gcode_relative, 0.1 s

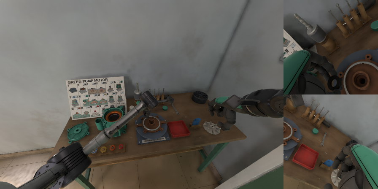R 401 -237 315, 0 0 -100, 99 14 0, 18, tips 17 24 107, 17 70 108, 6 44 74, -10 41 66, -22 39 59. L 540 32 173, 1 1 -100, -96 -26 -1, 23, tips 15 -27 124, 23 -66 125, 6 -64 125, -10 -43 56, -22 -42 51. Base. Camera 112 9 632, 80 9 -59, 11 -99 -1

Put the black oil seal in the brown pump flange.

T1 G91 G1 X0.0 Y0.0 Z0.0 A0.0 B0.0 C0.0 S18.7
T2 G91 G1 X3.3 Y-6.4 Z-13.0 A0.0 B0.0 C0.0 S8.1
